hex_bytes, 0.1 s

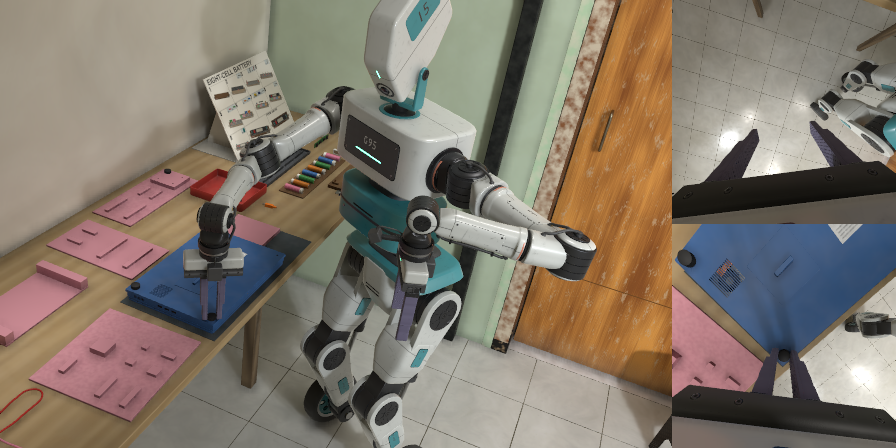R -170 1045 1292, 0 100 0, 97 0 23, 22. L 244 919 1174, -1 100 1, -1 -1 100, 94. Base. Camera 1094, 6 51 86, 99 -12 0

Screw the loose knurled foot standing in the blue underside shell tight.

800800800800800800EC280080080080080080043B800800800
